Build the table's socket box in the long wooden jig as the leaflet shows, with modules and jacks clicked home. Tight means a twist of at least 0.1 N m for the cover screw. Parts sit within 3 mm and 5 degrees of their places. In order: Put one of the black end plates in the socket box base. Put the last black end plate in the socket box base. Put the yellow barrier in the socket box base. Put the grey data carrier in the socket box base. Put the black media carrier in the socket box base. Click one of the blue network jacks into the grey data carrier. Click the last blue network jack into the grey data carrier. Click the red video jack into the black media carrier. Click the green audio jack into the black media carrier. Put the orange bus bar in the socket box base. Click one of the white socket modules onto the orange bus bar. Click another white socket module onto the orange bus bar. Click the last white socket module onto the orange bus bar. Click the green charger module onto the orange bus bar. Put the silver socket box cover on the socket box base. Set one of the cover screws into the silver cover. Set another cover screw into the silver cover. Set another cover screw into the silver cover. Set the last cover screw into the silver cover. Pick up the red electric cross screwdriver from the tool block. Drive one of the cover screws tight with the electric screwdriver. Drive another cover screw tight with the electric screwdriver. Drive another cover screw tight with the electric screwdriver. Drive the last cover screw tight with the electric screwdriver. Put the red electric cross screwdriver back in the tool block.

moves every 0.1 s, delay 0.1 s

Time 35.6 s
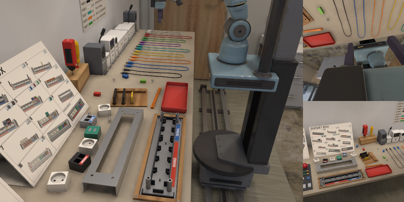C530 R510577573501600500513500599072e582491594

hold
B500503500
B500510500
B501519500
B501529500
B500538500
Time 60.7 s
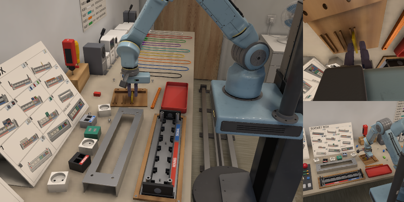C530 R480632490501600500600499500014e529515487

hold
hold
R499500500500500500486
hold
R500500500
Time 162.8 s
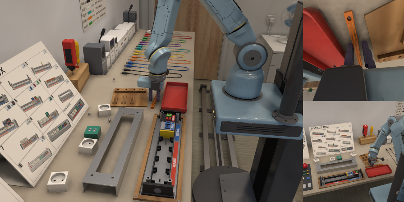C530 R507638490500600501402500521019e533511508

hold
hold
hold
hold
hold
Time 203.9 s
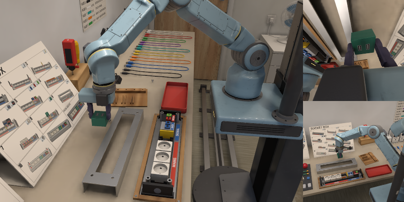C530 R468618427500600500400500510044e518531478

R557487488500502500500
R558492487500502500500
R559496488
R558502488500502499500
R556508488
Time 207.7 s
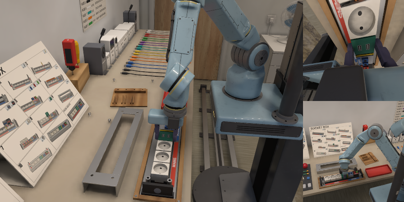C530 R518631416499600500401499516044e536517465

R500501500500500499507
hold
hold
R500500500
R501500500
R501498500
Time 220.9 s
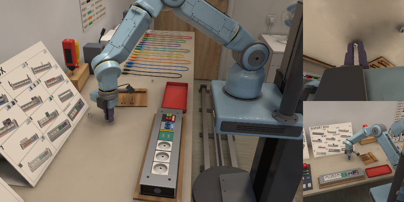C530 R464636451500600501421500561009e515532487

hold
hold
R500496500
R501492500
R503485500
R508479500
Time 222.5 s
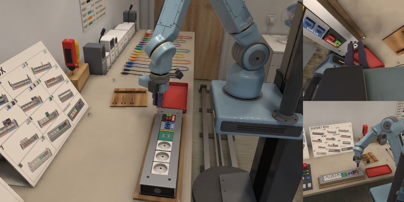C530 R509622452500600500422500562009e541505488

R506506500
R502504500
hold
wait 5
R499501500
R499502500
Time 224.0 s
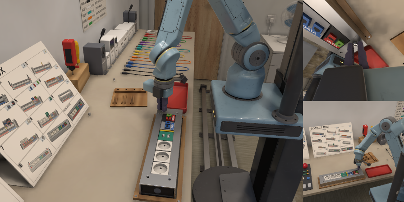C530 R511626452501600500422501563009e540506486

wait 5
R500500500500500500510
R500500500500500500506
hold
hold
hold
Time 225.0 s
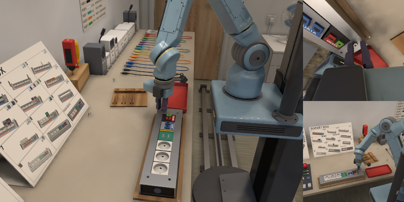C530 R512626452501600500422501563015e540506486

R501500500
R502499499
R501497499
R500494499
R495488500
R488484502500502500503
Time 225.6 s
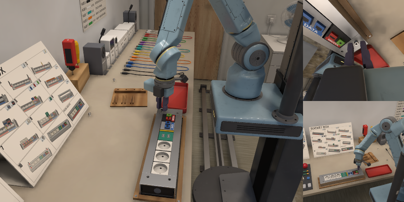C530 R512625452501600500422501563015e541506487

R470486505500506500500
R452493506500510500500
R441498507500512500500
R439501508500513500500
R438504509500513501500
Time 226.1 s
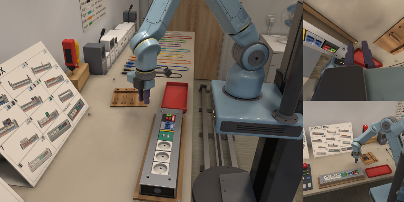C530 R493619454501600500431501573018e536509491

R437507508500513501500
R439509507500513500500
R439513508500512500500
R446517507500511501500
R453521506501510501500
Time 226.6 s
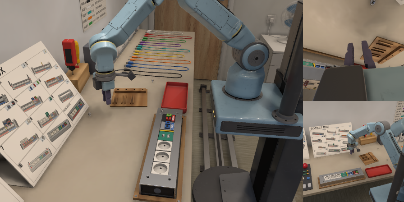C530 R458624458502600500451501587018e518527490

R468520504501507501500
R484517502500503501500
R494510500
R498505500
R500502500
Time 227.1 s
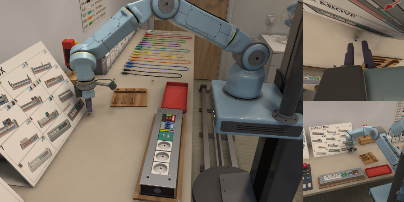C530 R443633460501600501461499592018e509541488

hold
hold
hold
hold
R500504499500501500500
R500508499
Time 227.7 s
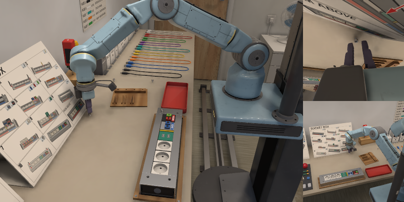C530 R443633460500600501461499592018e509542488

R500508500
R500505501
hold
R499501501
hold
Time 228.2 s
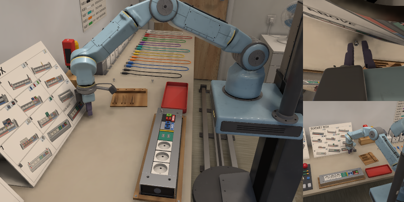C530 R443636461500600501462499592018e508543487

R500500501
R500500501500500500481
R500500500
hold
hold
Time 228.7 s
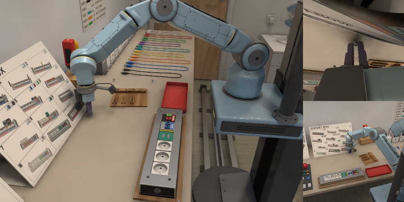C530 R443636461500600501462499592009e508543488

hold
hold
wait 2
R500496500
R501492499
R504484495
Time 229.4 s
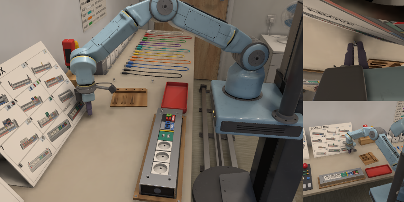C530 R443635461500600501462499592009e508543488

R510479487
R521479472
R531483459
R536486453
R537489452e517484479
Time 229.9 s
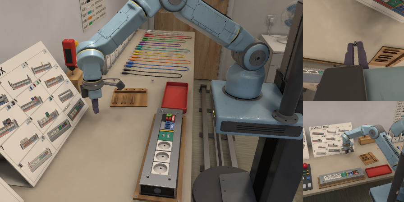C530 R454625446500600501462499592009e515534482

R538492451499501499500e516487478
R538493450e517489474
R538495450e518492472
R538496451e518495472
R538497451e517497472
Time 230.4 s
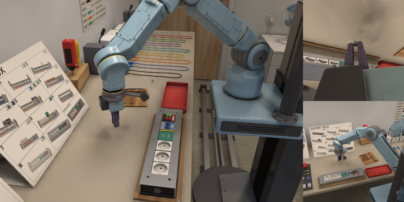C530 R475621419500600500463500593009e525527468

R538497450500501500500e517499471
R538498450
R538500451
R538501450
R537502451
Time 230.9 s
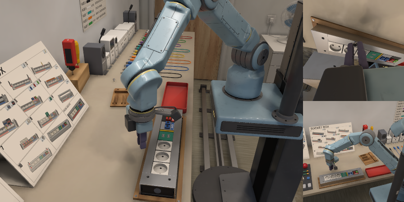C530 R496620392500600501463500593009e535527452

R535504455
R530506461
R521507473
R512506483
R504504493500501500500
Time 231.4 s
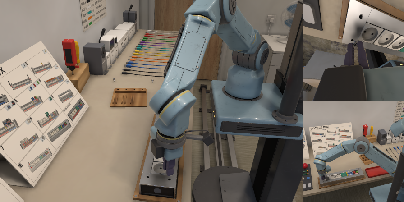C530 R512623371500600501463499593009e543533437

R501503498
hold
hold
hold
R500500500
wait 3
R500501500
R500503501
R500505501
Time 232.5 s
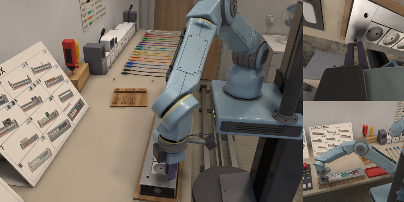C530 R513624370500600501464499593009e543534435

R500505500
R500504500
R500502500
R500500500
hold
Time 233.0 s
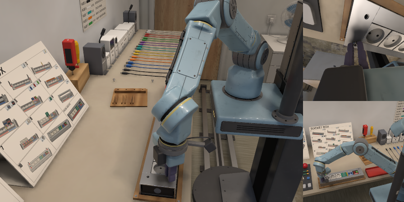C530 R513626370500600501464499593009e543535435

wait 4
R500500500500500500510
R500500500500500500506
hold
hold
hold
R500500500
R501500499
R501497498
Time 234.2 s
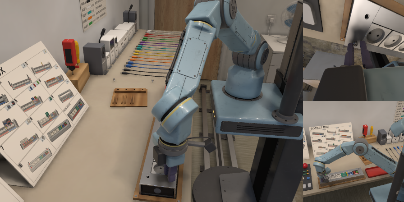C530 R513626370500600501464499593015e543535435

R500494499
R498490504
R494486509500499500503
R487487522500497500500
R479492539500496500500
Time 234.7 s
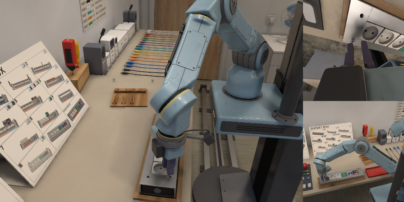C530 R511621373500600501463499593018e543532437

R475496550499496500500
R476497553500495500500
R477498554500495500500
R479499555500495500500
R481499556500495500500
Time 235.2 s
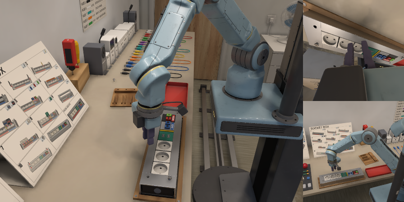C530 R498619401500600500455500589018e537522454

R483499557500495500500
R485500558501495500500
R488501558501495500500
R490501558500495500500
R492501559500495500500
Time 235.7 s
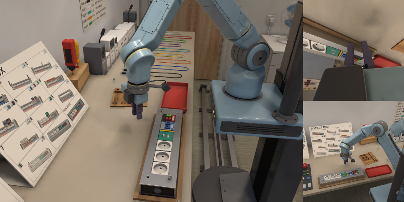C530 R490619433500600500446500584018e534515474

R494501559500495500500
R496502559500495500500
R498502560501495500500
R501503559501494500500e504494537
R503503559500494500500
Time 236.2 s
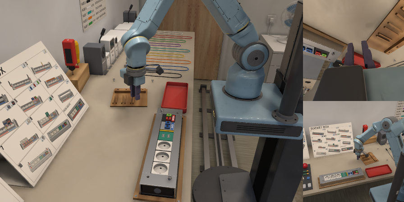C530 R487620466500600500438500579018e535509493

R505503559500495500500
R508504558500495500500
R510505559500494500500
R512506559500494500500
R514506557500494500500
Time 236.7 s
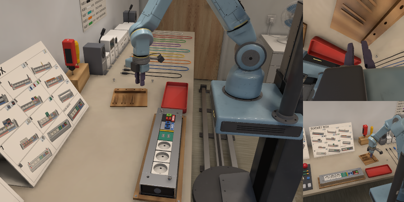C530 R492623499500600499430501571018e539507513

R517508555500494500500
R519509555501495500500
R519512550501495500500
R518514543500495500500
R514514531500496500500
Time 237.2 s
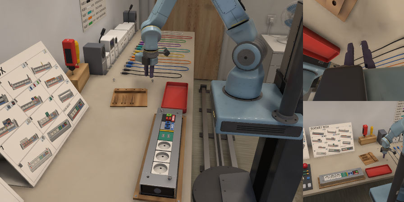C530 R501628528500600500422501563018e545507530

R509512518
R503509507
R500505503
R500502501
hold
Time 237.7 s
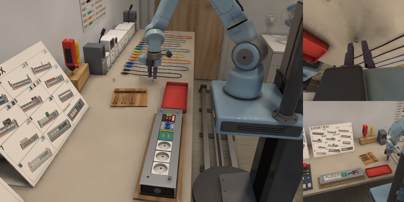C530 R505633535500600500421501561018e545510537

hold
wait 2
R500503500
R500507500500499500500
R499508499
R499506499
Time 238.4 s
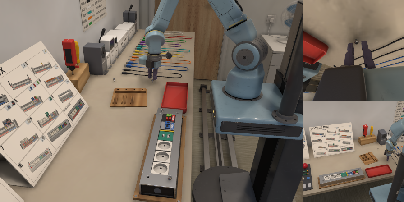C530 R505635535500600500420501560018e543511537

R499502501
R499500502
hold
hold
R500500500500500500482
hold
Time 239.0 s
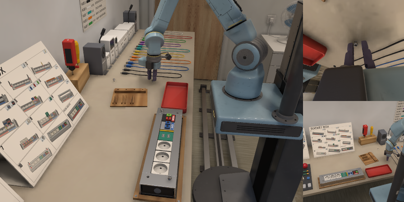C530 R504636535500600500420501560018e542512537

hold
hold
hold
hold
hold
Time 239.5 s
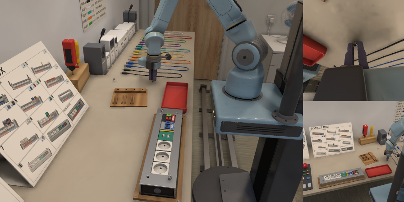C530 R504636535500600500420501560009e542512537

hold
R500497500
R500493499
R501485496
R503480489
R507479474
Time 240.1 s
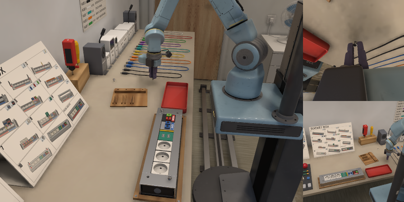C530 R504631534500600500420500560009e545510536

R510481459500501499500
R512484449
R513488446
R513492446
R514493445499501500500
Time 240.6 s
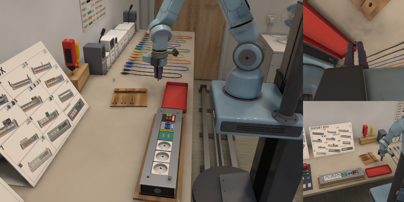C530 R510622509501600500421501561009e551501521

R514495446
R514496446
R513497445
R513499444
R513500445500501500500
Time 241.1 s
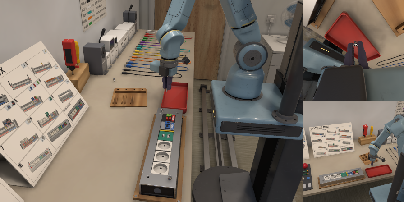C530 R518620479501600500421501562009e552498504

R513502447
R513504450
R510506458
R507506470
R504506483
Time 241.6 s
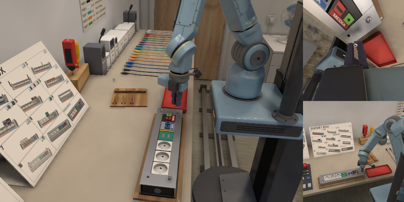C530 R525622453501600500422500562009e551500487

R502505493
R501503498
R500502500
hold
hold
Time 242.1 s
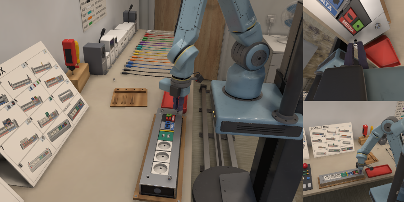C530 R525624450501600500422500563009e549501483

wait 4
R500502500
R500504500
R500506500501501499500
R500504501
R500501500500500500500
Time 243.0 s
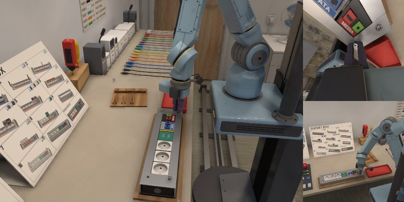C530 R525626450501600501423501563009e548502482

hold
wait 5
R500500500500500500510
R500500500500500500506
hold
hold
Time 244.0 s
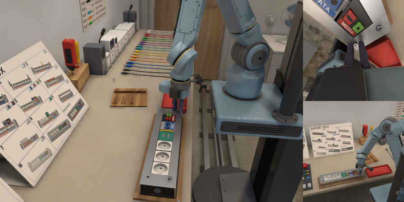C530 R525626450501600500422501563015e548503481

hold
R501500500
R501499499
R501496499
R499492501
R494488508500502500500
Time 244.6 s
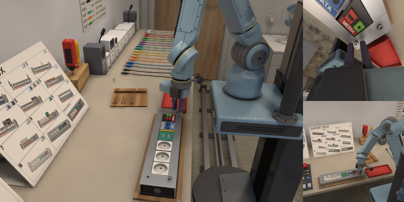C530 R526625449501600501422501563015e548502482

R487487517500506500503
R476490530500511500500
R467494541500514500500
R462498548500515500500
R462500549500516500500
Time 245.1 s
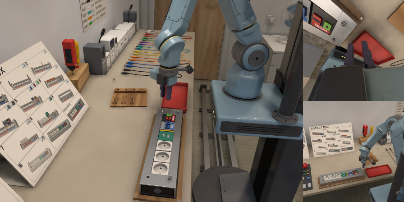C530 R513619465501600500435501576018e549500492

R462500548500516500500
R462501548500516501500
R462502548500516501500
R462503548500516500500
R461504548501516500500
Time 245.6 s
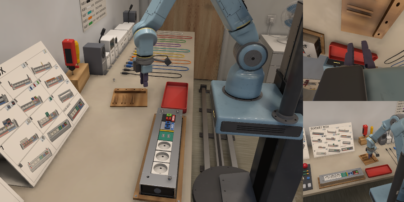C530 R492620491501600500461501592018e542504505

R462505548501516500500
R462506548500516501500
R462508548500516501500
R463510547500516500500
R464512546500516500500
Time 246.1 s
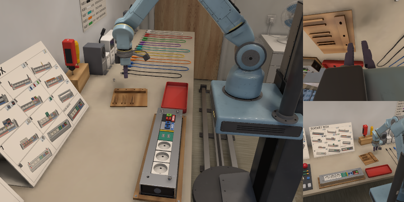C530 R471624518501600500491500600018e531514517

R467515542501514501500
R472516535501511501500
R481515522500508500500
R491512512500504500500
R497507504
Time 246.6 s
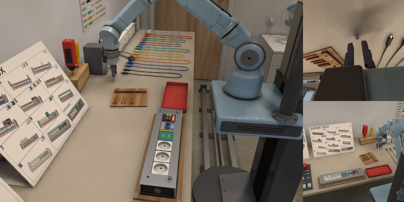C530 R457632536501600500512500599018e520528526

R499504501
hold
hold
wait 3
R500504499500501500500
R500508499
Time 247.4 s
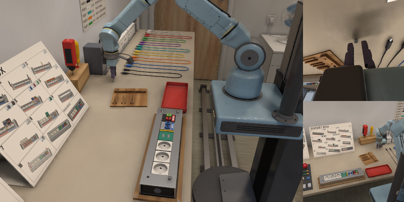C530 R457633537501600500512500599018e519530527

R500508499
R500504500
R500502501
R500501502
hold
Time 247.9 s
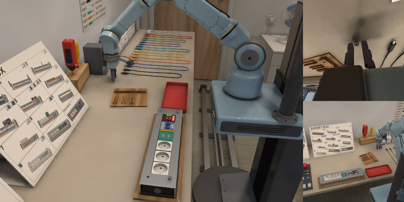C530 R457636537501600500513500599018e518532527

hold
R500500500500500500482
hold
hold
hold
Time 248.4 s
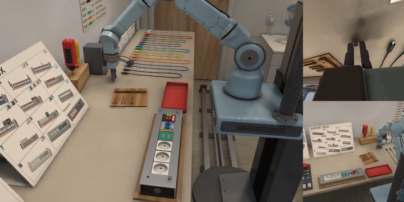C530 R457636537501600500513500599010e518532527

hold
hold
hold
hold
R500496500
R501492499
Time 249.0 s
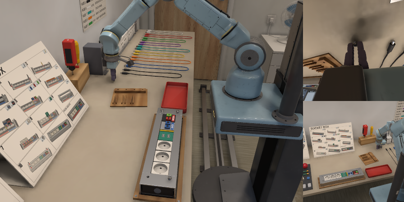C530 R457636537501600500513500599009e518532527

R501486494500501500500
R501482486500503500500
R502482469500506500500
R504485454500508500500
R505489445500510500500
